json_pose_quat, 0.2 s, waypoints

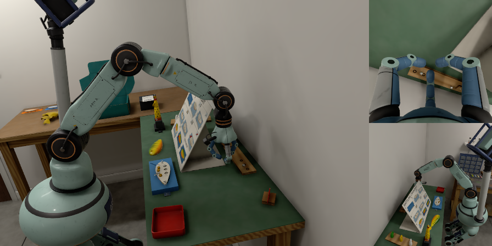R 526 -81 68, -1 1 -100, 7 100 1, 22, tips 0 -19 132, 17 10 133, -17 9 132. Base. Camera 238 -937 625, 15 91 -40, 97 -21 -10
{"arm": {"position": [0.526, -0.081, 0.068], "rotation": [0.004, -0.034, -0.999, -0.004], "gripper": 0.022, "thumb": [0.000, -0.019, 0.132], "index": [0.017, 0.010, 0.133], "middle": [-0.017, 0.009, 0.132]}, "base": [0.000, 0.000, 0.000]}

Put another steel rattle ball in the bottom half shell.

{"arm": {"position": [0.578, -0.076, 0.061], "rotation": [0.000, 0.001, -1.000, -0.005], "index": [0.017, 0.010, 0.132], "middle": [-0.017, 0.010, 0.132]}}
